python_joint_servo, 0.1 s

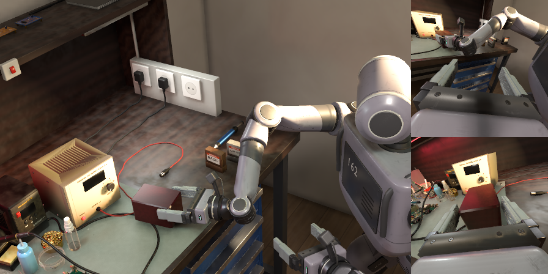R joints 105 1 -121 76 -150 93 118, 645 -105 69, 87 -49 -8, -49 -87 -5, 94. L joints 19 58 -3 131 -63 50 -37, 369 150 110, 27 -95 -15, -96 -27 -5, 94. Torso joints 209. Camera 676 1004 1001, -11 -83 -55, -98 18 -8
right.servo_j([1.824, 0.015, -2.110, 1.334, -2.617, 1.624, 2.063])
right.gripper.move(0.094)
left.servo_j([0.324, 1.007, -0.059, 2.284, -1.099, 0.880, -0.646])
left.gripper.move(0.094)
torso.move(0.209)

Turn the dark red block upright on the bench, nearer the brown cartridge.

right.servo_j([1.807, -0.003, -2.095, 1.251, -2.564, 1.604, 1.991])
